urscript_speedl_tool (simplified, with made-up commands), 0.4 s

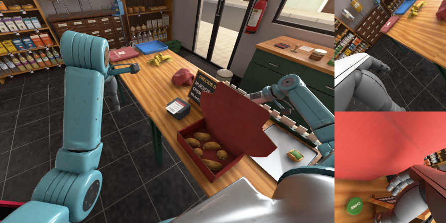R 373 492 483, 5 97 23, -97 -1 25, 50, tips 15 14 125, 21 79 125, 4 80 125. L -185 305 363, 0 100 0, 44 0 -90, 96, tips 15 12 123, 21 -106 124, 4 -106 125. Base. Head -26 46. Camera 687, 0 72 70, 100 0 0

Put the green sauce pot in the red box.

right: speedl(in_tool([-0.024, 0.032, 0.023, 0.01, -0.05, -0.05]), a=5)
right: rq_move(120)
right: set_thumb([0.000, 0.000, 0.000])
right: set_index([0.000, 0.000, 0.000])
right: set_middle([0.000, 0.000, 0.000])
left: speedl(in_tool([0.000, 0.000, 0.000, 0.00, 0.00, 0.00]), a=5)
left: rq_move(0)
left: set_thumb([0.000, 0.000, 0.000])
left: set_index([0.000, 0.000, 0.000])
left: set_middle([0.000, 0.000, 0.000])
set_base([0.000, 0.000, 0.000])
set_head([0.00, 0.00])
